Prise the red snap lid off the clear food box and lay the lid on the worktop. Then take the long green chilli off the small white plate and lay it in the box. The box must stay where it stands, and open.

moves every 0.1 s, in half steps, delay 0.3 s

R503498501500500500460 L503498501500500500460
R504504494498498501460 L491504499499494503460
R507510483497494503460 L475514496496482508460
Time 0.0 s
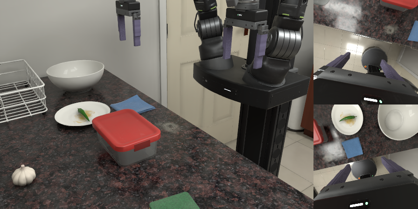C525 R473563535500600500447500585110e540491587 L562563461500600500447500585110e623486518

R511518471496490506500 L459522493495470515500
R514526461496486506500 L447528489492460520460
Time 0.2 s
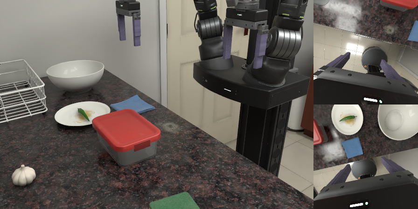C525 R473563535500600500447500585110e540491587 L562563460500600500446500584110e624486518

R514532450495482510460 L445530488494452524460
R515536441495480515460 L442528487497450527460
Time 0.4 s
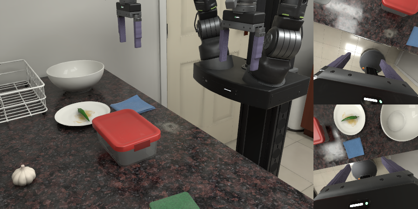C525 R474565532498600498444500583107e540491587 L558566460497600498439499579101e623486517

R519540434493476517460 L447526487498450529460e485498512
R521544429492472520460 L447524489498448529466
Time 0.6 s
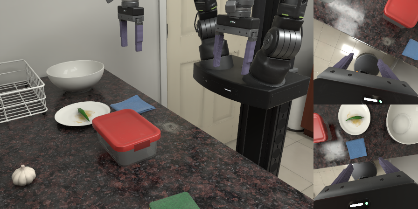C525 R475568527496600497440500580089e541491586 L552569458490599495427496568083e622486517

R520546427490470520460 L447522489500450530500
R520546425488468521460 L447522489503452533500
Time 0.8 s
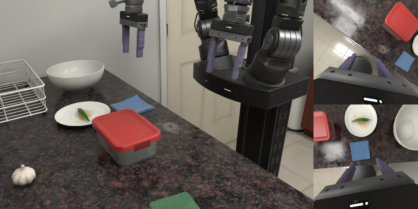C525 R477573520491599495433498574071e542491584 L546572457481598491416489553065e621486516

R519544423485470523460 L449524489506452534500
R520544420480468522460 L449524489507452536500
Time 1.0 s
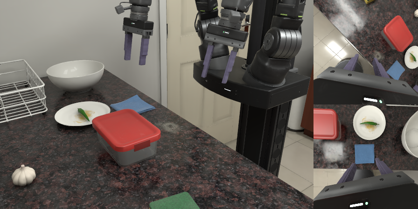C525 R479578512484598491426494567070e544491581 L540575456474596487409480536047e619485518

R523544422475468520460 L447522489509454537500
R521542422470468517460 L447522489509456537500
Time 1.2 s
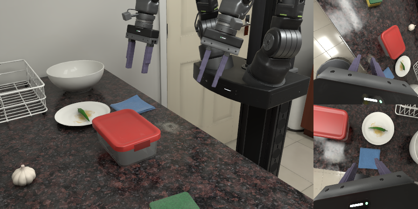C525 R481584504478596484419491558060e545491579 L534578454465592483407468519036e618485518

R520540425466466517463 L445524488510458539500
R518540432462468514500 L440526488511462543500
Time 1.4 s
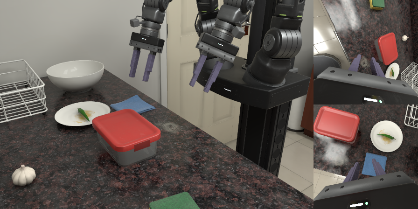C525 R483589495473593474413488548042e546492577 L528581453457588479410456501036e617485517

R515532448469474509500 L449524489508472535500
R510518469479484506500 L466516493502486525500
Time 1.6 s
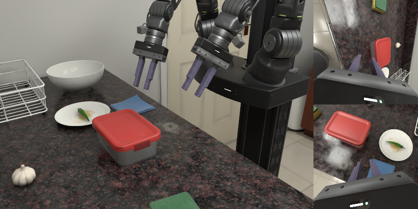C525 R485593486471587461409487539024e545493575 L523584451449582475418445485036e615485515

R508510480484488504500 L473510497498494518500
R507508483486490503500 L478510497497496514500
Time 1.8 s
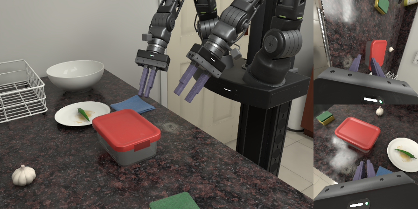C525 R487598479473580447405487530006e541494575 L516587450441575471430434472036e614486509

R503510484488490502500 L478510497498496513500
R505512483488490502500 L479506495497496514500e477506485
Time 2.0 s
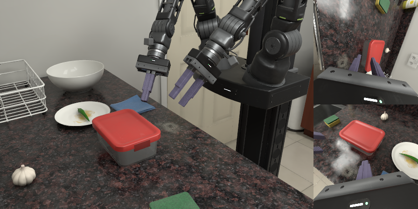C525 R488600475474576440404487525000e536495576 L512589449437571469436429469036e614487503

R506514481484488504500 L474510492495496515500e448502510
R508522474479482506500 L457524499492498520500e404508528
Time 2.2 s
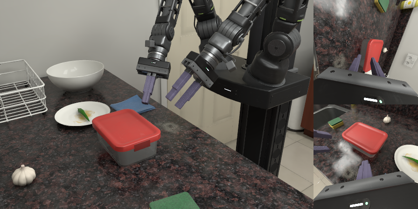C525 R488601473475573436403487522000e532497576 L510590448434567467440426469036e613488499

R508528469476478504500 L449534501491500522500e373518542
R508528469475480502500 L455538506492502520500e369530549
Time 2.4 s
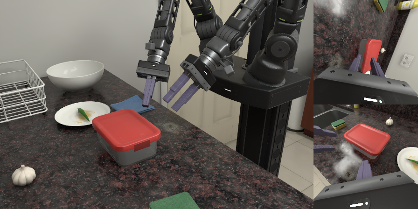C525 R489603471477570432403487519000e528499577 L507591447431563465445423469036e611489497

R508524474477482502500 L466534506492500518500e383538548
R508520482482484502500 L481528505494500513500e410540539
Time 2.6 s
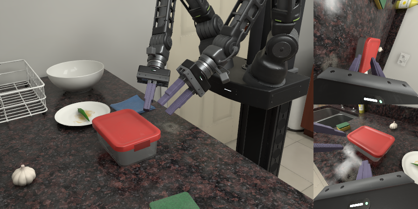C525 R490606468481564425402486513000e521503578 L502594447427557462451418471036e601489500

R504516488486488503500 L489522506495500508500e436532529
R504508494 Le466520517
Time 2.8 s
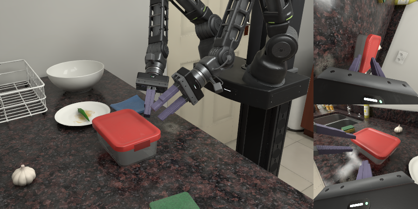C525 R490609464486557419401486507000e512510580 L497599447423551462457414473036e587492505

hold
hold
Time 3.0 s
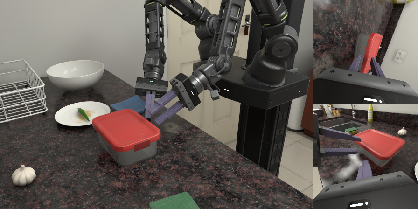C525 R491611462490552415401485503000e505516581 L495602448421547461460412475036e577497509

L503500501
hold
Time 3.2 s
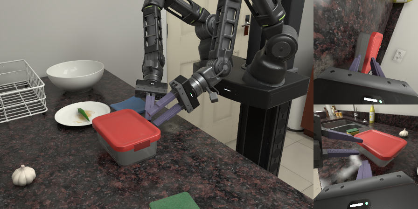C525 R491612462491550414401485502000e503519582 L494603448420545460461411476036e573499512

hold
hold
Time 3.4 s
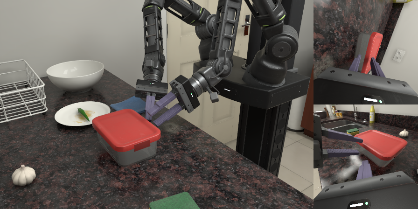C525 R491612462491550414401485502000e502519582 L495603448420545460461411476036e572499512

hold
R500500489 L490500497500500500496
R499504475 L478502493e477516508
R499506468 L476502492e473518514
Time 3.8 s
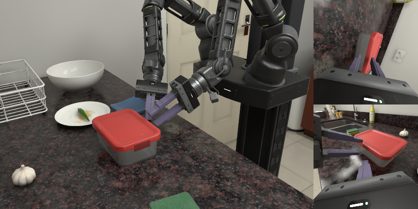C525 R491612462491550414401485502000e502519582 L495603448420545460461411476036e572499512

R498504471 L480502497501500502500e479516512
R498502477 L484500497e484514508
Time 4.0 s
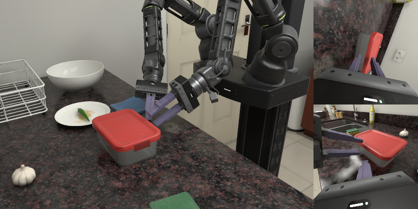C525 R491612461491550414401485502000e502520581 L494603448420545460461411476036e572499512

R500502483 L489500498e488510507
R503500490
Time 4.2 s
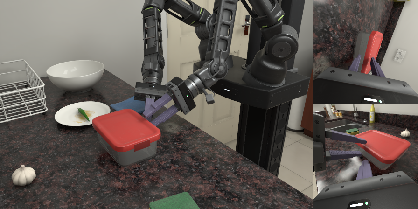C525 R490613457491550414401485501000e502522578 L491604447420546460461411476036e569501513

hold
hold
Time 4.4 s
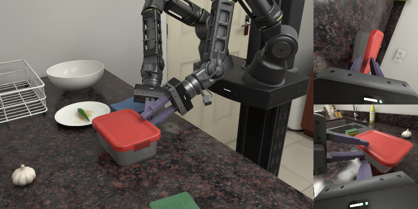C525 R490614454491550414401485501000e502523576 L489604446420545460462411475032e567503514

L501498502500500500468
hold
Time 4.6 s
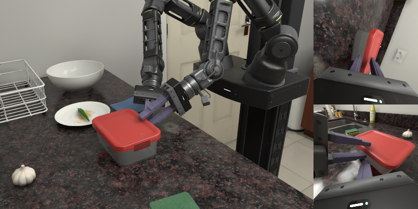C525 R490614453491550414401485501000e502524575 L488604446420545460462411476032e566503515

hold
hold
hold
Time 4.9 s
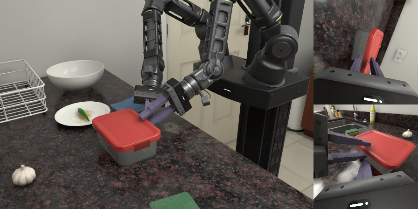C525 R490614453491550414401485502000e502524575 L488604446420545460462411476032e566503515

hold
R502498499
